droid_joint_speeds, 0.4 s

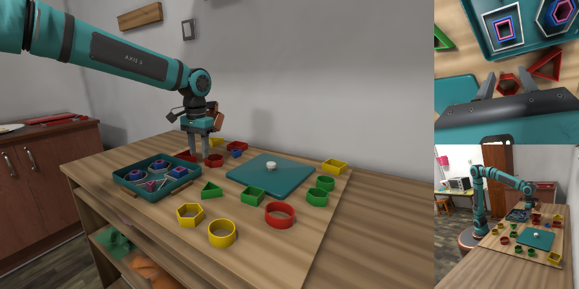R joints 2 7 102 0 71 -7, 716 -24 77, 0 0 -100, -8 100 0, 49. Base. Camera 304 -543 340, 65 68 -34, 71 -70 -5

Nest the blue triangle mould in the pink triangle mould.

[0.01, 0.34, -0.45, -0.02, 0.10, 0.07, 0.55, 0.000, 0.000, 0.000]
